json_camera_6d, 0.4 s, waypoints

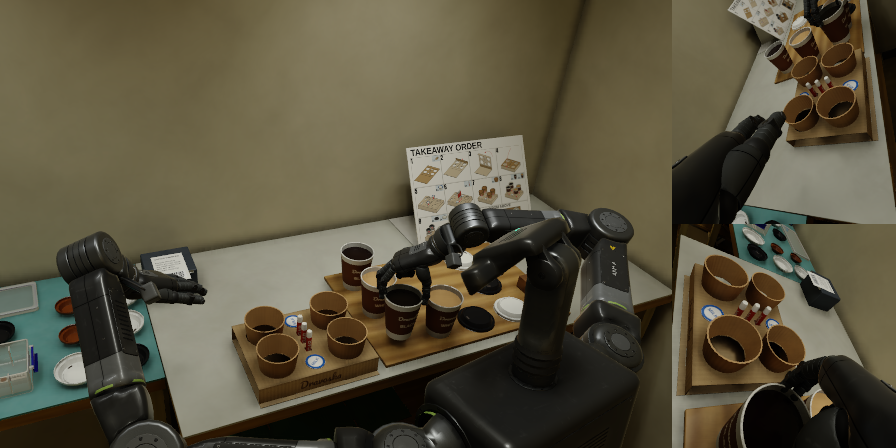R 150 158 1294, -7 85 52, -97 -18 17, 76, tips 15 2 125, 24 93 125, 6 92 125, -10 41 57, -22 41 52. L -309 182 1041, -7 85 52, -53 41 -75, 30, tips 56 -104 75, 26 -143 96, 4 -153 102, -18 -145 97, -40 -123 85. Base. Camera 933, 7 -85 -51
{"right": {"position": [0.150, 0.158, 1.294], "rotation": [-0.234, 0.490, -0.840, -0.970, -0.179, 0.166], "gripper": 0.076, "thumb": [0.015, 0.002, 0.125], "index": [0.024, 0.093, 0.125], "middle": [0.006, 0.092, 0.125], "ring": [-0.010, 0.041, 0.057], "little": [-0.022, 0.041, 0.052]}, "left": {"position": [-0.309, 0.182, 1.041], "rotation": [0.848, 0.323, -0.421, -0.526, 0.408, -0.746], "gripper": 0.030, "thumb": [0.056, -0.104, 0.075], "index": [0.026, -0.143, 0.096], "middle": [0.004, -0.153, 0.102], "ring": [-0.018, -0.145, 0.097], "little": [-0.040, -0.123, 0.085]}, "base": [0.000, 0.000, 0.000]}

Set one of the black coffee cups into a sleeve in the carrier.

{"right": {"position": [0.150, 0.154, 1.293], "rotation": [-0.234, 0.489, -0.840, -0.970, -0.179, 0.166], "gripper": 0.061, "thumb": [0.016, 0.021, 0.125], "index": [0.023, 0.082, 0.127], "middle": [0.006, 0.084, 0.125], "ring": [-0.010, 0.042, 0.056], "little": [-0.021, 0.041, 0.052]}, "left": {"position": [-0.309, 0.182, 1.041], "rotation": [0.848, 0.323, -0.421, -0.526, 0.407, -0.747], "gripper": 0.029, "thumb": [0.055, -0.104, 0.075], "index": [0.026, -0.143, 0.096], "middle": [0.004, -0.153, 0.102], "ring": [-0.018, -0.145, 0.097], "little": [-0.040, -0.123, 0.085]}, "base": [0.000, 0.000, 0.000]}
